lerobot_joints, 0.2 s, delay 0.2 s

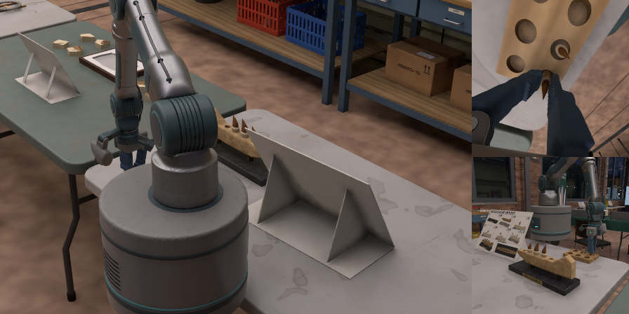R joints -85 58 106 1 16 -27, 74 511 43, 0 0 -100, -93 -37 0, 16. Torso joints 274. Base. Camera -578 -1404 1229, 41 77 -49, 89 -46 0
{"j1.pos": -85.0, "j2.pos": 58.1, "j3.pos": 105.6, "j4.pos": 0.8, "j5.pos": 15.9, "j6.pos": -27.3, "grip.pos": 18, "t1.pos": 274.5, "forward.pos": 0.0, "left.pos": 0.0, "turn_left.pos": 0.0}

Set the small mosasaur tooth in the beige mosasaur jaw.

{"j1.pos": -79.6, "j2.pos": 52.8, "j3.pos": 104.4, "j4.pos": 0.2, "j5.pos": 22.5, "j6.pos": -31.5, "grip.pos": 0, "t1.pos": 274.5, "forward.pos": 0.0, "left.pos": 0.1, "turn_left.pos": 0.0}
